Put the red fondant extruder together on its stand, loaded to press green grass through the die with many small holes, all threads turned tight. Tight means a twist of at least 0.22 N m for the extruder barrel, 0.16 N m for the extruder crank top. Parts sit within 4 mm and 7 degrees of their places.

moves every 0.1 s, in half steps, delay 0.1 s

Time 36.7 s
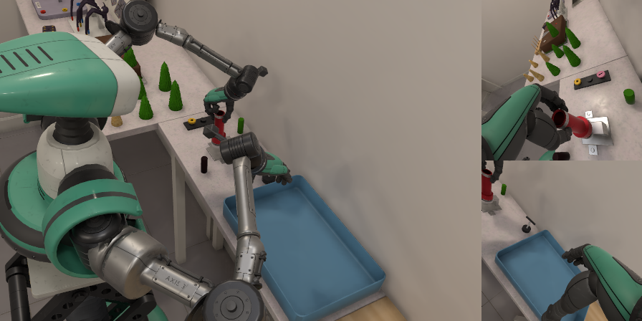C542 R527699446500600500568500573096t515488623i521606624m504606625r487607622l472604602e511668344 L501726552500600500574500433023t515473624i523435625m506435624r490460563l479461556e443645542

L497500501497618501500r500500497l500500498
L497500501498620499500t503471489l500500498
L498502499498622499500r500499497l500500498
L498502499498622499500
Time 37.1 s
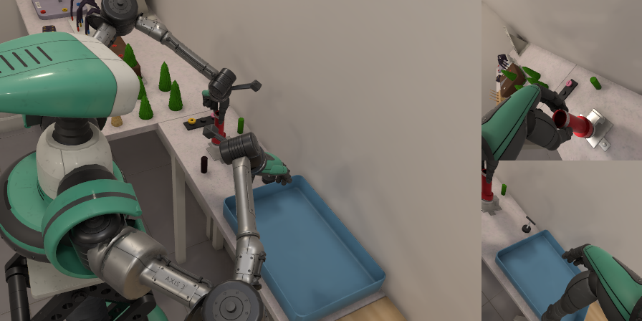C542 R526699446500600500568500573096t515488623i521606624m504606625r487607622l472604602e511668344 L501726552500600500506500400023t516474624i523435625m506435624r490460560l479460553e428642548

L499502497498622499500
L499502497498618499500t501472490i498515495r500499498l500499499
L497502496500610500500e409546514
L497502496498602499500e440506498
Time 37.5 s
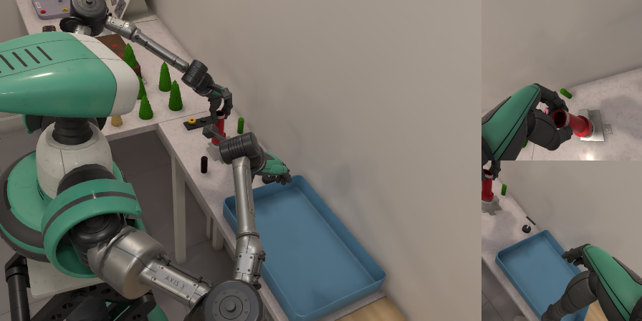C542 R526699446500600500568500573096t515488623i521606624m504606625r487607622l472604602e511668344 L501726553499600500423500436023t516473624i524435625m506435624r490458557l479459552e401651555

L499502497498592499500r499499499l500499499e471484492
L498500499498582499500
L498500499498576499500
L500500500498574499500
